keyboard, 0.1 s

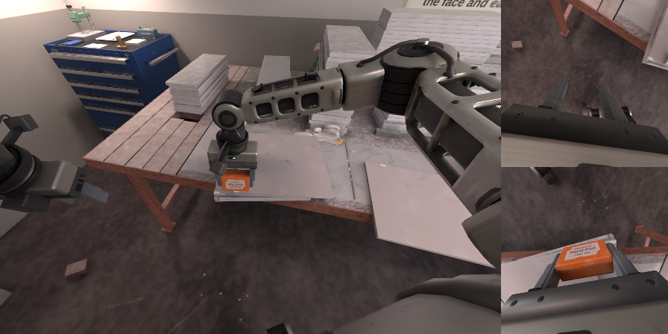R -40 398 329, 0 100 -2, -100 0 5, 73. L -332 317 221, -1 94 34, 100 0 4, 55. Base. Head -17 46. Camera 1318, 0 72 69, 100 0 0

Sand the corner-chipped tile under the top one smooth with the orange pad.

R> x3
